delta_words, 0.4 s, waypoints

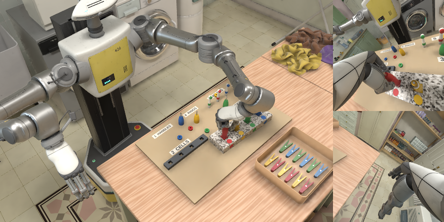R -322 827 491, 0 100 0, 58 0 -81, 104, tips 9 -10 133, 25 112 135, 7 113 135, -11 113 131. L 185 968 792, 0 100 0, 97 0 -26, 12, tips 15 -30 134, 17 -68 135, 7 -48 68, -11 -47 61. Base. Camera 1076, -4 73 68, 100 6 0

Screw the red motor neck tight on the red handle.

R right 0 L right 0 ccw 10 open 2t500502500i500498500m500500501r500500500 B500500500
